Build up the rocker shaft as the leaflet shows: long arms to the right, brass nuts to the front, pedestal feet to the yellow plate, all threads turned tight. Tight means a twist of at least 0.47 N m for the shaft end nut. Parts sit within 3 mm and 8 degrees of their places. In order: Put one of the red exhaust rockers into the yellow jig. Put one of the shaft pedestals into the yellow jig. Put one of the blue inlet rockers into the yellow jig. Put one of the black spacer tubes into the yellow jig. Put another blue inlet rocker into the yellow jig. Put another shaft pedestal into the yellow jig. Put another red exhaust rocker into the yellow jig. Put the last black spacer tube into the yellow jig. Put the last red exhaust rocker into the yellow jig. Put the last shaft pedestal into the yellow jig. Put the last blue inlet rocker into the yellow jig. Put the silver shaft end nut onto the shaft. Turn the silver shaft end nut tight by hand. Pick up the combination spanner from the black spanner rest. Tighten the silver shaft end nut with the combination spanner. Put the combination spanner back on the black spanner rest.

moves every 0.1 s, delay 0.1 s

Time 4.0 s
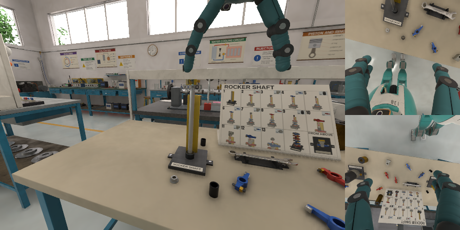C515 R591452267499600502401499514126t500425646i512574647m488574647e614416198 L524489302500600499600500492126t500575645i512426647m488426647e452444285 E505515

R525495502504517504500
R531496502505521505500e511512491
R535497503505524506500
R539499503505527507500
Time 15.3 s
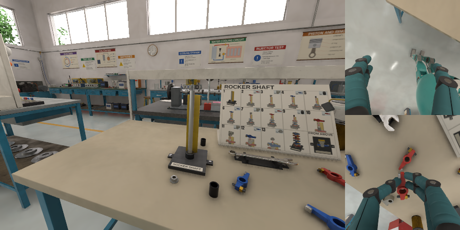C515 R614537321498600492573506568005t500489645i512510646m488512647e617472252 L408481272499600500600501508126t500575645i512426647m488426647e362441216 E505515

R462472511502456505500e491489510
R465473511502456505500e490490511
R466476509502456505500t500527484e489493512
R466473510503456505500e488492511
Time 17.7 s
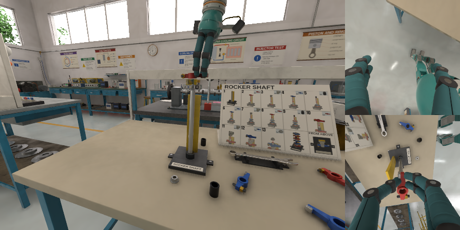C515 R521489348485599503458496410005t500489645i512510646m488512647e553451278 L407481272499600500600501508126t500575645i512426647m488426647e362441216 E505515

R500503501
R499503500500499500500
hold
hold
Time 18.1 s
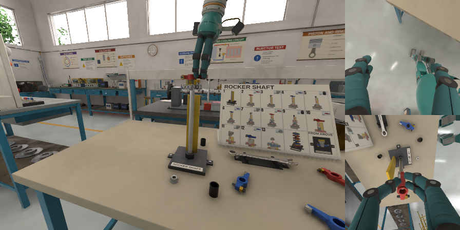C515 R521491348485599503458496409005t500489645i512510646m488512647e553452278 L407481272500600500600501508126t500575645i512426647m488426647e362441216 E505515

hold
hold
R500500500
R502502501500501501500
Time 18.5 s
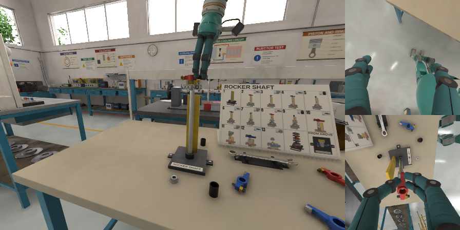C515 R521491348485599503458496409005t500489645i512510646m488512647e553452278 L407481272499600500600501508126t500575645i512426647m488426647e362441216 E505515

R503504501500502502500
R502506501
R500507500
R499509500
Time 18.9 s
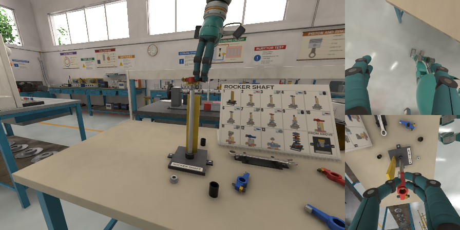C515 R521493348484599503457495410005t500489645i512510646m488512647e556454279 L408481272499600500600501508126t500575645i512426647m488426647e362441216 E505515

R500509500
R500509500
R500507500
R500505500
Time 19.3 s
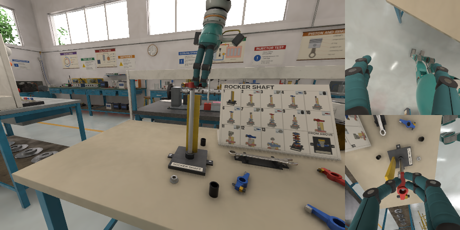C515 R521497348484599503457495410005t500489645i512510646m488512647e558456279 L408481272499600500600501508126t500575645i512426647m488426647e362441216 E505515

R500504500
R500505500
R501506500
R501507500
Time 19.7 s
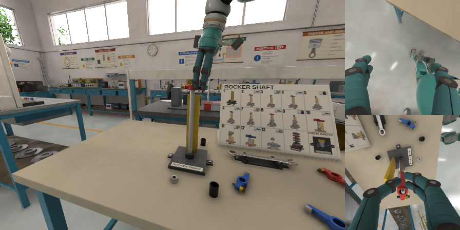C515 R521499348484599503457495410005t500489645i512510646m488512646e559457279 L407481272499600500600501508126t500575645i512426647m488426647e362441216 E505515

R500511500
R500513501
R500515500
R500522500
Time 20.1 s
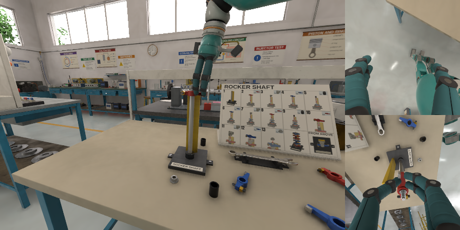C515 R521505348484599503457495410005t500489645i512510646m488512647e560461280 L408481272500600500600501508126t500575645i512426647m488426647e362441216 E505515

R500528500
R500530500
R500529500
R499528500
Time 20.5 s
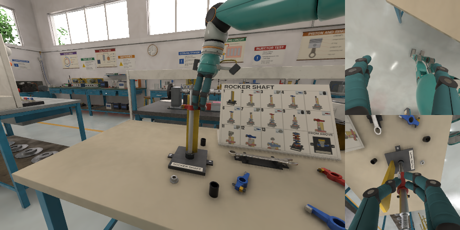C515 R521517348484599503456495410005t500489645i512510646m488512647e563468280 L408481272499600500600501508126t500575645i512426647m488426647e362441216 E505515

R500529500
R500529500
R500529500500499501500
R499529499
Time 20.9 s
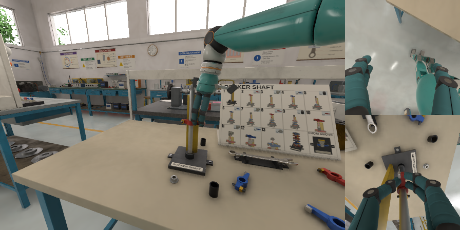C515 R521530348484599502457495410005t500489645i512510646m488512647e563476279 L407481272499600500600501508126t500575645i512426647m488426647e362441216 E505515

R500529500500499500500
R500529501500496500500
R500529501500494500500
R500529501500492500500
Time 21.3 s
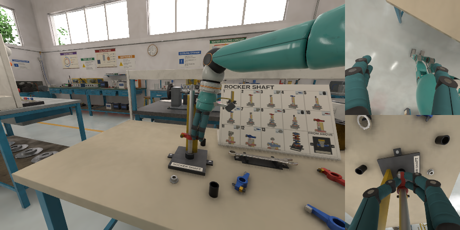C515 R521543348483599501462495408005t500489645i512510646m488512647e560482279 L407481272499600500600501508126t500575645i512426647m488426647e362441216 E505515

R501527501501492500500
R501519501501495500500
R500510500500497500500
R500506500
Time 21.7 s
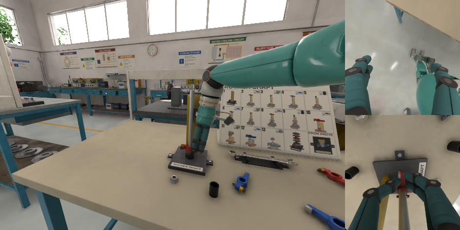C515 R522552349483599501469495405005t500489645i512510646m488512646e555486278 L408481272499600500600501508126t500575645i512426647m488426647e362441216 E505515

R500504500
hold
hold
R500500500500499500500t500526485i500480490m500478489
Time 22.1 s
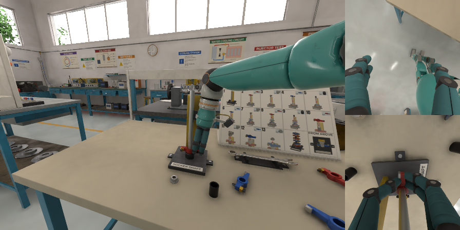C515 R522553349483599500470495405005t500489645i512510646m488512646e554486278 L408481272499600500600501508126t500575645i512426647m488426647e362441216 E505515

R500502500500498500500t500512494i500491496m500490496
Rt500499500i500501500m500501500
Rt500498500i500502500m500502500
Rt500498500i500503500m500503500
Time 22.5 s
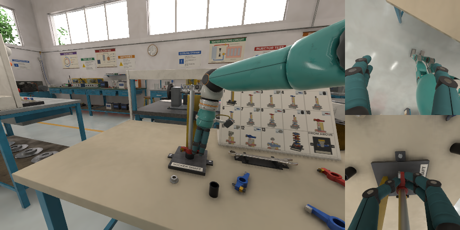C515 R522554349483599500471495404009t500487645i512512646m488514647e553486278 L407481272499600500600501508126t500575645i512426647m488426647e362441216 E505515

Rt500497500i500503500m500504500
Rt500495500i500505500m500504500
hold
hold
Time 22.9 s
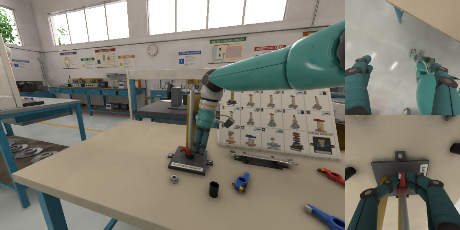C515 R522554349483599500471495404017t500482645i512516646m488517647e553486278 L408481272499600500600501508126t500575645i512426647m488426647e362441216 E505515

hold
Rt500499500
hold
R500499500t500494501i500505501m500504500
R501493500t500485500i500512500m500512500
R503487500t500484500i500512500
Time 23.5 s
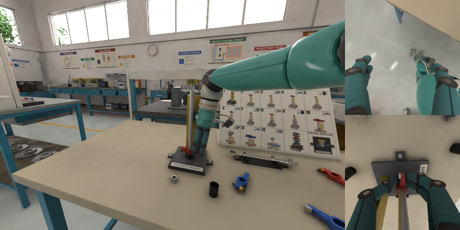C515 R522553349483599500471495404028t500476646i512521647m488521647e554486278 L407481272499600500600501508126t500575645i512426647m488426647e362441216 E505515

R506485500500501500500t500486499
R509485498499504500500t500495500
R518484494497513500500t500502500
R527484490494522500500t500505500
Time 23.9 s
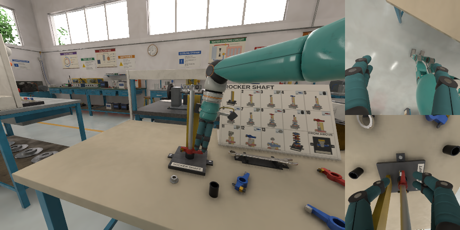C515 R525547348483599500466494406048t500464645i512530646m488530647e559484278 L407481272500600500600500508126t500575645i512426647m488426647e362441216 E505515

R536488483491532500500t500504500
R539492478490540500500e550501489
R539496476489544499500e547501486
R536497476488545498500
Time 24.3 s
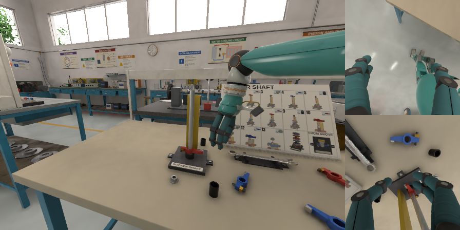C515 R542542339483598495420483443044t500468645i512530646m488530647e583484274 L407481272500600500600500508126t500575645i512426647m488426647e362441216 E505515

R533498477488545498500
R532500478488545497500
R531500479487545496500
R529500480487545496500e524498486
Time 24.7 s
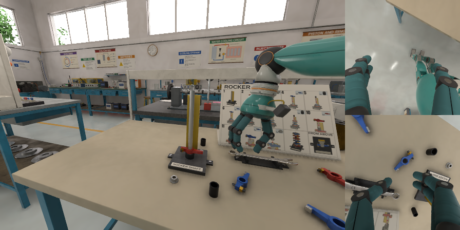C515 R555541330482598490402482501044t500469645i512530646m488530647e594485269 L407481272500600500600500508126t500575645i512426647m488426647e362441216 E505515

R528500481488544495500
R528500480488544494500
R527500480487544494500
R527500481487544493500
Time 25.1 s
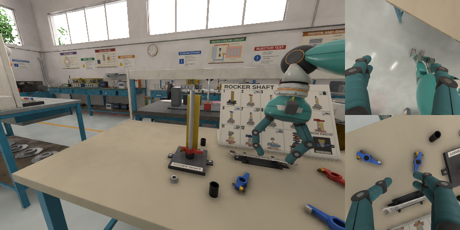C515 R569541320480597483429498570044t500469645i512530646m488530647e607485260 L407481272500600500600500508126t500575645i512426647m488426647e362441216 E505515

R527500482487544492500
R526500482488543492500e517494485
R527500481488543491500
R527501481487543490500
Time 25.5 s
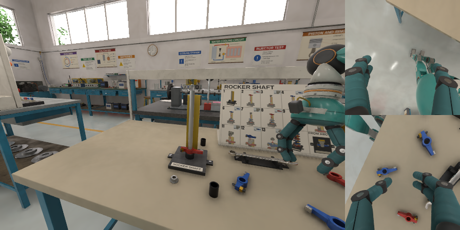C515 R580541312480595478487520597044t500469645i512530646m488530647e614483253 L407481272500600500600500508126t500575645i512426647m488426647e362441216 E505515

R527502481486543489500
R528500481487543489500
R529501480487543488500
R529501480487542488500e513492485
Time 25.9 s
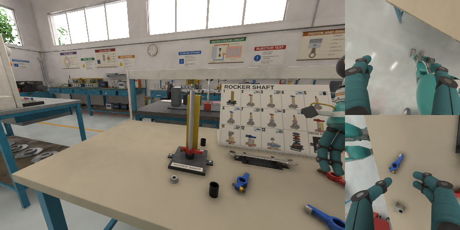C515 R592541303479594472552535578044t500469645i512530646m488530647e620482247 L408481272500600500600500508126t500575645i512426647m488426647e362441216 E505515

R529503479487542487500e512492485
R530503479487542486500e512493484
R532505477486542486500e511494484
R533507476486541485500
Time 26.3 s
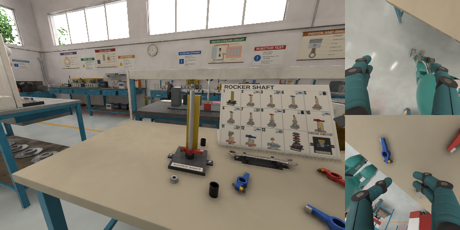C515 R606543293478592467592531523044t500469645i512530646m488530647e625478240 L408481272500600500600501508126t500575645i512426647m488426647e362441216 E505515

R535507475487540484500
R536510474487538485500
R534511476489532487500
R530510479491526489500
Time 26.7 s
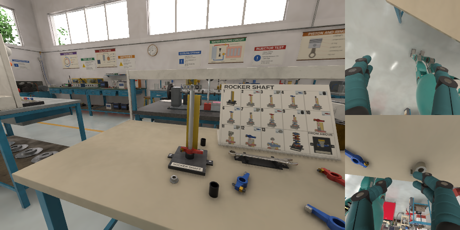C515 R621547282477589462593509466044t500469645i512530646m488530647e629477233 L407481272500600500600501508126t500575645i512426647m488426647e362441216 E505515

R521507485494517492500
R513504490497509496500
R506502496499504498500
hold
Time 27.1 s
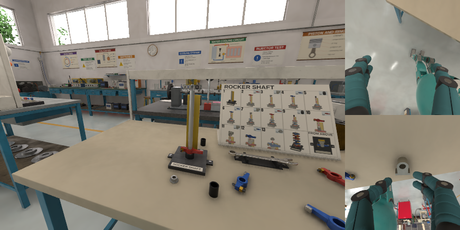C515 R627549277477589461586500449044t500469645i512530646m488530647e630477230 L407481272500600500600501508126t500575645i512426647m488426647e362441216 E505515

hold
hold
R500504501
R500510501
R500516501500501500500
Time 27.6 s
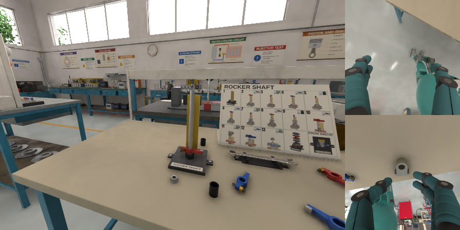C515 R627550278477589461586500449044t500469645i512530646m488530647e630478231 L407481272499600500600501508126t500575645i512426647m488426647e362441216 E505515

R500519501500502500500
R500517501
R500514500500501500500
R500510500
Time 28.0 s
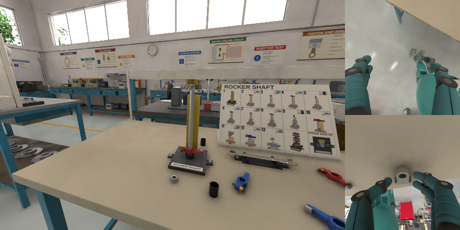C515 R627558278476589461585500447044t500469645i512530646m488530647e629482232 L408481272499600500600501508126t500575645i512426647m488426647e362441216 E505515

R499506500
R500502500
hold
R500500500
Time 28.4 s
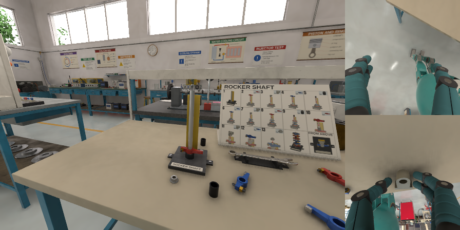C515 R627560278476589461585500447044t500469645i512530646m488530647e629483232 L407481272499600500600501508126t500575645i512426647m488426647e362441216 E505515

hold
hold
R500501500
R500502500
R500502500
R500500500
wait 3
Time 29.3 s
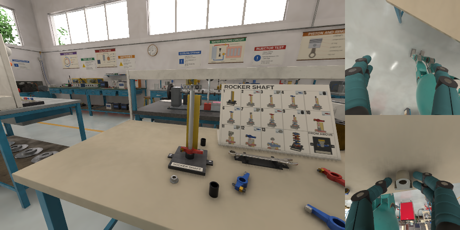C515 R627560278476589461585500447044t500469645i512530647m488530647e629484232 L408481272499600500600501508126t500575645i512426647m488426647e362441216 E505515

Ri500500501
hold
Rt500505500i500496500m500494499
R500500500i500495500m500494500
Ri500494500
Rt500505500i500495500m500495500
Rt500505500i500495500m500495500
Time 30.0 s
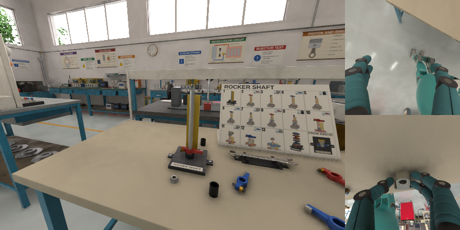C515 R627560278476589461585500447033t500474645i512525647m488524647e629483232 L408481272499600500600501508126t500575645i512426647m488426647e362441216 E505515

Ri500495500m500495500
Rt500505500i500495500m500495500
Rt500499500i500495500m500500499
Rt500499500i500495500
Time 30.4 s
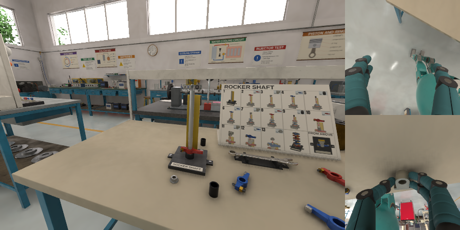C515 R627560278476589461585500447027t500477646i512520647m488521647e629483232 L408481272499600500600501508126t500575645i512426647m488426647e362441216 E505515

R500500500t500505499i500497499m500495499
Rt500515495i500492497m500489497
Rt500523491i500487494m500483495
R500499500t500523491i500485494m500483494
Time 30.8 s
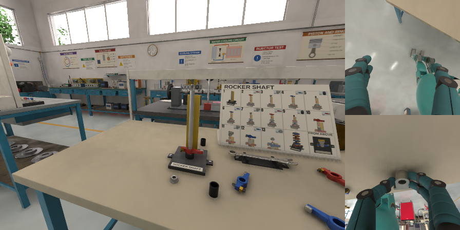C515 R627560278476589461585500447024t500479645i512519646m488520646e629483232 L408481272499600500600501508126t500575645i512426647m488426647e362441216 E505515

R500497500t500521491i500484494m500482494
R500493500
R500489500
R500487500
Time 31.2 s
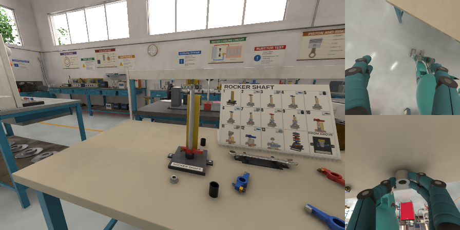C515 R627557278476589461585500447023t500479645i512519646m488520646e629482232 L408481272499600500600501508126t500575645i512426647m488426647e362441216 E505515

R500487500
R500489500
R500494500
hold
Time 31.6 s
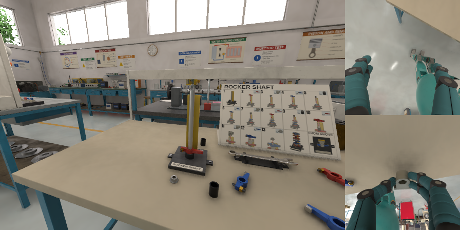C515 R627553278476589461585500447023t500479645i512519646m488520647e630480231 L407481272499600500600501508126t500575645i512426647m488426647e362441216 E505515

hold
R495497504501498501500
R488493508503495502500
R477486515506489503500
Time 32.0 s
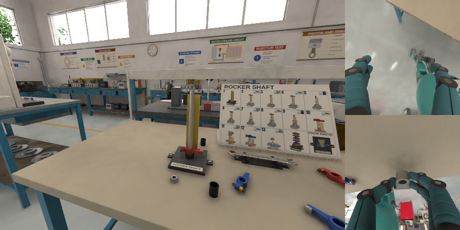C515 R626552279476589462586501449023t500479645i512519646m488520647e630480231 L408481272499600500600501508126t500575645i512426647m488426647e362441216 E505515

R467480522509482505500
R458475527513475507500
R453472530516469508500
R452472531517464507500
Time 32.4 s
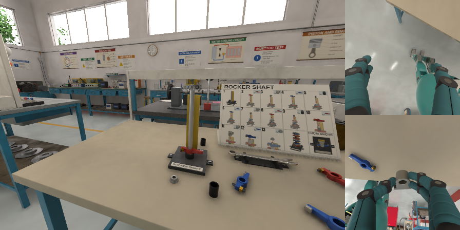C515 R608541291480594471598516486023t500479645i512519646m488520647e628477235 L408481272499600500600501508126t500575645i512426647m488426647e362441216 E505515

R453472530518461506500
R455472529518459505500e490492517
R457473527517458503500
R458474526516458501500
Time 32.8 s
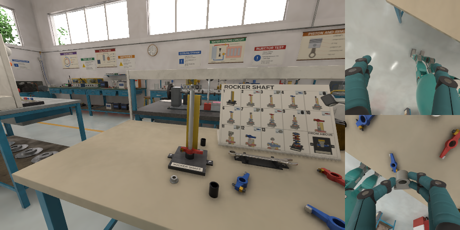C515 R588530304487598487585517550023t500479645i512519646m488520647e624474243 L407481272499600500600501508126t500575645i512426647m488426647e362441216 E505515

R459476525516458500500
R460475525515458498500
R460476525514458496500t500520492i500485495m500481493
R460476525514458494500
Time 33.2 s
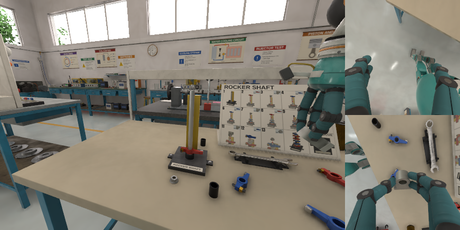C515 R571519316493600504538499593023t500479645i512519646m488520647e616472253 L408481272499600500600501508126t500575645i512426647m488426647e362441216 E505515

R460476525513457492500
R459475525512457489500e473486525
R459475525512458488500e471484525
R457473526511458486500e467483524
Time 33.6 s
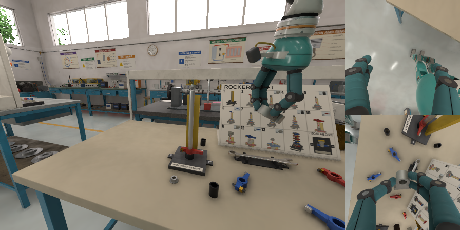C515 R553508327500598521473480594023t500479645i512519646m488520647e604467263 L408481272499600500600501508126t500575645i512426647m488426647e362441216 E505515

R456473528510459484500
R453471529510461483500
R452472529509463483500
R451471530507466483500
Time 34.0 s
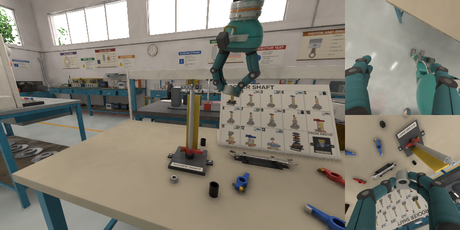C515 R533496340507593537421483558023t500479645i512519646m488520647e586459273 L408481272499600500600501508126t500575645i512426647m488426647e362441216 E505515

R453473530506471484500
R462479524504480488500
R473487517503488492500
R487495510
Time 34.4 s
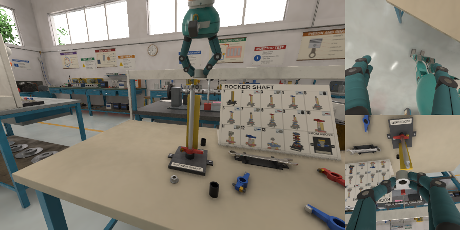C515 R517487351511589545404497529023t500479645i512519646m488520647e566452278 L407481272499600500600501508126t500575645i512426647m488426647e362441216 E505515

R496500503
R500502500
R500503500
R500503500
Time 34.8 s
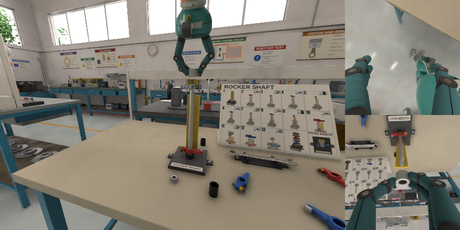C515 R515487352511588546404497528023t500479645i512519646m488520647e564453278 L408481272499600500600501508126t500575645i512426647m488426647e362441216 E505515

hold
hold
hold
R500501498500499500500i500484494m500483494
R499503496500498501500
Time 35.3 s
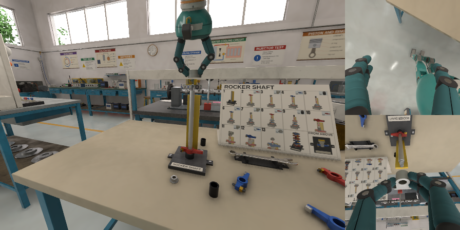C515 R515488352510588546404497528023t500479645i512519646m488520647e565453278 L407481272499600500600501508126t500575645i512426647m488426647e362441216 E505515

R499507495500498501500
R499511497
R499512499
R499512500
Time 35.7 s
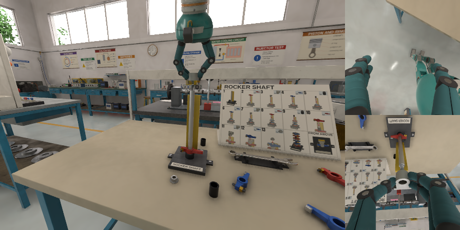C515 R515492350509588546404496526023t500479645i512519646m488520647e567456278 L407481272499600500600501508126t500575645i512426647m488426647e362441216 E505515

R500510500
R500508500
R500506500
R500506500
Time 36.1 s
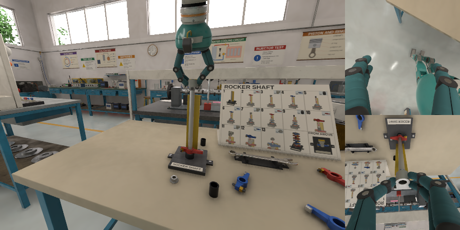C515 R515496350509588546404496526023t500479645i512519646m488520647e567458278 L407481272499600500600501508126t500575645i512426647m488426647e362441216 E505515

R500505500
R500505500
R500506500
R500507500
